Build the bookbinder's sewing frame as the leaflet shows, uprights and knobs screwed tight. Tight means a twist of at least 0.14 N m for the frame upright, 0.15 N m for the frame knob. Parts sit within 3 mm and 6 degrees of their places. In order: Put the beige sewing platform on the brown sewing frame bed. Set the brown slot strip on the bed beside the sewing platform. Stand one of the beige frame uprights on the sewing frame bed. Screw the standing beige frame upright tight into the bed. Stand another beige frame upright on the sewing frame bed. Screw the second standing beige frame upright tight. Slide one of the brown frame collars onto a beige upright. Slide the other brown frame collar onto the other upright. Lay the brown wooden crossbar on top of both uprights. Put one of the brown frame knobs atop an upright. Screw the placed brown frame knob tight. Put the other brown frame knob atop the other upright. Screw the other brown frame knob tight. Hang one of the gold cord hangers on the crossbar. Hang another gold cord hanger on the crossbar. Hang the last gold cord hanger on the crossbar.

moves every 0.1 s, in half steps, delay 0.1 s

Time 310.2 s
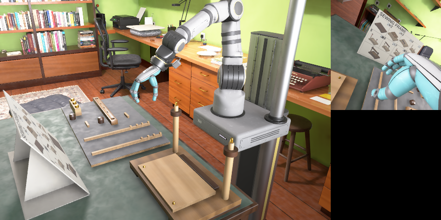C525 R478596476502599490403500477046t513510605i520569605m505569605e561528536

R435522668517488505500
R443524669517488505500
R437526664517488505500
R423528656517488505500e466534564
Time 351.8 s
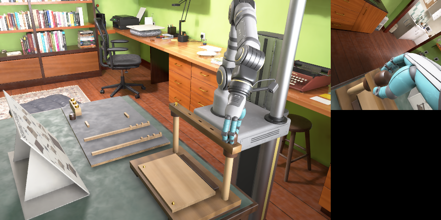C525 R544599411501600502456502410036t512515604i520563605m505563605e566527509

R493496501497398501500
R492496499498394499500
R495496498496380498500
R497496497496366498500
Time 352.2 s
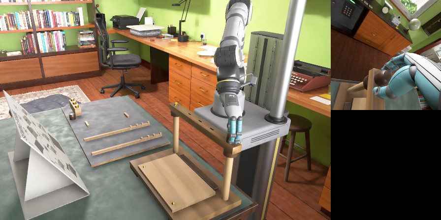C525 R543599411499600502510502401036t512515604i520563605m505563605e563528507

R500496496496354498500
R499496497496348498500e457546394
R499498497497348497500
R497500501499348497500
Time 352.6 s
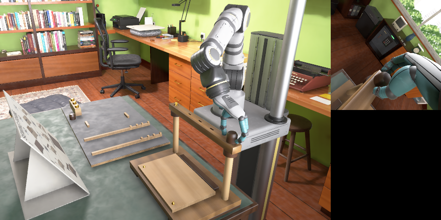C525 R543598410499600500577501436036t512515604i520563605m505563605e557534493

R497500501501348498500
R497500503501360498500t500504500i500497500m500497500
R495500502503400499500t500505500i500496500m500496500
R496500505503442499500t500505500m500496500
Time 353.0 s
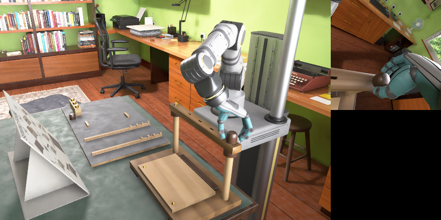C525 R543598410500600499600500505031t512517604i520561605m505561605e550546477

R496500505503474499500t500505500i500496500m500496500
R498500504500502500500t500504500i500496500m500496500
R499500502500548500500t500502499i499500500m500499500
R501500503500594500500t501507498i500498499m500498499
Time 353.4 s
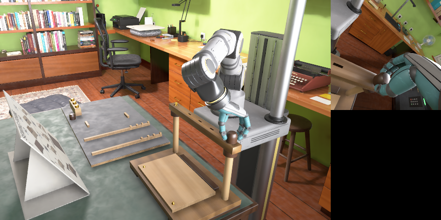C525 R543598410500600499599500510025t512520605i520558605m505558605e549548476

R501498503500630500500t501512497i499496499m500496498e543414591
R503498503501646498500t502514497i500494499m500494498
R503496503499652497500i499494499
R503498503499654497500t503515496i499493498m500494498
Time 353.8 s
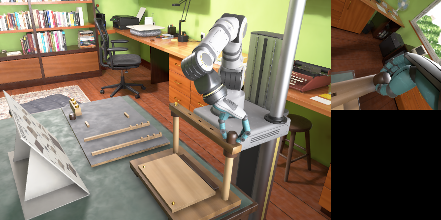C525 R543599410500600500582501443022t511522604i520557605m506557604e556535490

R504498502498654499500
R502498501498648499500
R502498501498634499500t504515496
R503496499496618498500t505515496
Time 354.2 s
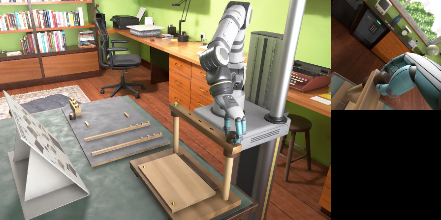C525 R543599410500600502518502402022t511523604i520557605m506557604e563528505

R503496497496608498500
R504496495496604498500
R504496495497604501500
R502498495497610501500
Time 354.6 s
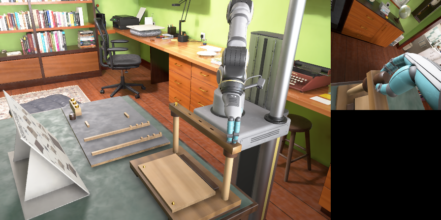C525 R544599410502600501462502408022t511523604i520557605m506557604e565527508

R502496495498624504500
R501496494498636504500
R499496493498646504500e555536409
R496496494498652504500
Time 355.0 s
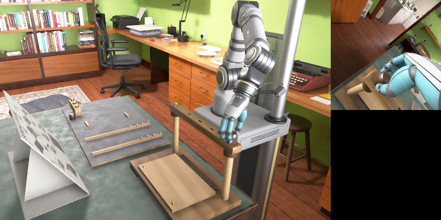C525 R544599410502600501413502452022t511523604i520557605m506557604e570530500

R496496494498654504500
R495496496498654504500
R496498498499652502500
R497498501502634501500t503509498i500496499m500496499
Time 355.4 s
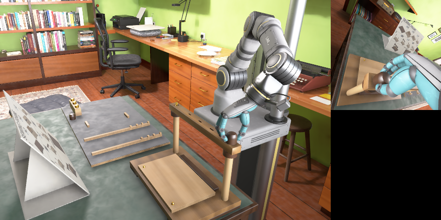C525 R543599409501600499405501530022t512523604i520557605m506557604e577541482

R497498501502592501500t500502500i500499500m500499500
R497498501502532501500t500499500i500501500m500501500
R499498502500462500500t500499500i500502500m500502500
R502498501500406500500t501498500i500502500m500502500
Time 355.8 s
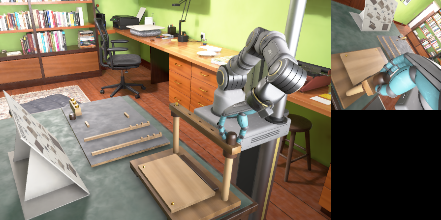C525 R543599409500600500419500559026t511520604i520558605m506559605e576547474

R502498501500370500500t501498500i500503500m500503500
R503498503499356502500t500497500m500504500
R503498503499350502500t500496500m500503500
R505498504499348502500i500501500m500501500
